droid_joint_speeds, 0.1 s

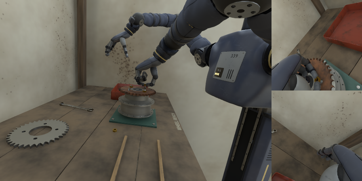R joints -25 135 29 103 98 -53 56, 563 -320 252, 0 0 -100, 98 -21 0, 96, tips 15 -12 123, 21 106 124, 4 106 125, -13 107 122, -28 104 102. L joints 104 20 -97 119 65 -68 74, 434 -59 124, 0 0 -100, -83 55 0, 1, tips 18 -34 106, 19 -57 107, 7 -44 66, -10 -41 59, -21 -40 53. Torso joints 638. Base. Camera 546 513 246, -13 -96 -23, -99 11 8

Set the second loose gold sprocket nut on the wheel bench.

[0.00, 0.00, 0.00, 0.00, 0.00, 0.00, 0.00, 0.00, 0.000, 0.000, 0.000, 0.000, 0.000, 0.000, 0.000, 0.000, 0.000, 0.000, 0.000, 0.000, 0.000, 0.000, 0.000, 0.05, 0.08, 0.06, -0.01, 0.11, 0.03, -0.14, 1.00, 0.000, 0.000, 0.000, 0.000, 0.000, 0.000, 0.000, 0.000, -0.010, 0.001, -0.006, -0.014, 0.000, 0.000, 0.000, 0.000, 0.000, 0.000, 0.00]
